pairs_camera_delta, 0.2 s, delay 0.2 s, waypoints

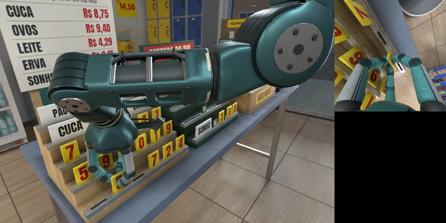R -108 143 429, -2 91 42, -22 41 -89, 2, tips 0 -8 149, 11 6 151, -7 4 149. Camera 354, -3 -92 -38

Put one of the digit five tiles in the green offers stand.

position x=-1 y=-23 z=-8 rotation rx=+0.0 ry=+0.0 rz=+0.0 grip=+29 thumb thumb_x=+0 thumb_y=+23 thumb_z=-17 index index_x=-36 index_y=-21 index_z=-34 middle middle_x=+29 middle_y=-17 middle_z=-28
